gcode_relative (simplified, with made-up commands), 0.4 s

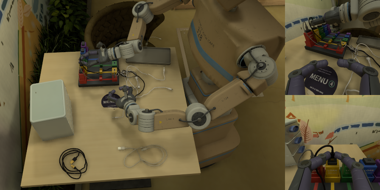R 654 -220 122, 93 -27 -24, -28 -96 -4, 4, tips 0 -11 145, 0 10 146. L 533 -30 74, 15 -94 -31, -99 -15 0, 19, tips 0 18 130, 0 -17 131. Base. Camera 685 730 1124, -20 -53 -82, -94 34 1

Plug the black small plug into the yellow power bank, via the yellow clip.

T1 G91 G1 X0.3 Y-0.2 Z-4.6 A0.0 B0.0 C0.0 S0.0
T2 G91 G1 X-0.3 Y0.3 Z0.2 A0.0 B0.0 C0.0 S18.9
